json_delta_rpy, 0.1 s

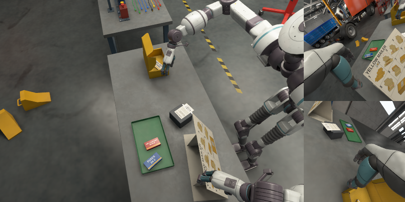R 599 -501 939, 6 -1 -100, 68 74 3, 78, tips 21 9 153, 29 107 155, 6 108 155. L 647 422 1165, 13 -12 -98, -76 63 -18, 90, tips 21 -3 153, 30 -113 155, 6 -113 154. Base. Camera 893 621 2149, -7 -58 -81, -97 22 -8

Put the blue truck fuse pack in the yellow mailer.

{"right": {"position": {"x": 18.5, "y": 19.2, "z": 0.3}, "rotation": {"roll": -0.1, "pitch": -0.3, "yaw": 2.8}}, "left": {"grip": 0.76}}
